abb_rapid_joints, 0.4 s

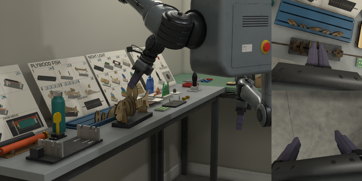R joints -10 -4 29 118 15 -103 99, 324 -431 812, 9 -1 -100, 60 -80 6, 94. L joints 119 1 -124 105 -72 -4 39, 513 69 1028, 45 26 -85, 50 -87 0, 5. Torso joints 516. Base. Camera -1063 1220 1321, 79 -59 -16, -60 -80 -1
T_ROB_R: MoveAbsJ [-9.8,-3.8,29.4,118.1,15.0,-103.4,99.0], vmax, fine, tool0;
T_ROB_R: g_MoveTo 94.0;
T_ROB_L: MoveAbsJ [119.2,1.3,-123.8,104.9,-71.9,-3.9,38.6], vmax, fine, tool0;
T_ROB_L: g_MoveTo 5.4;
Set_torso [516.1];
Set_base [0.0,0.0,0.0];

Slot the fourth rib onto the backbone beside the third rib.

T_ROB_R: MoveAbsJ [-9.8,-3.8,29.4,118.1,15.0,-103.5,99.0], vmax, fine, tool0;
T_ROB_L: MoveAbsJ [119.1,1.0,-124.3,104.9,-71.2,-4.0,38.7], vmax, fine, tool0;
T_ROB_L: g_MoveTo 0.4;
Set_base [0.0,-0.1,0.0];
